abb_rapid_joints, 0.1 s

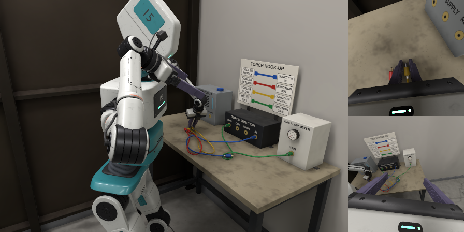R joints 98 61 -19 139 -67 89 66, 292 -130 1285, 62 61 -50, 55 -79 -29, 128. L joints 9 107 -49 116 67 -74 -31, 200 614 840, -27 47 -84, 87 49 0, 22. Torso joints 357. Base. Camera 411 -998 1470, -19 93 -33, 98 21 1
T_ROB_R: MoveAbsJ [97.7,60.8,-19.2,139.0,-66.8,89.2,66.1], vmax, fine, tool0;
T_ROB_R: g_MoveTo 128.0;
T_ROB_L: MoveAbsJ [8.8,107.2,-48.5,116.4,67.1,-74.2,-31.4], vmax, fine, tool0;
T_ROB_L: g_MoveTo 21.7;
Set_torso [357.3];
Set_base [0.0,0.0,0.0];

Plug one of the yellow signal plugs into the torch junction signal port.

T_ROB_L: g_MoveTo 0.2;
Set_base [0.2,0.2,0.0];
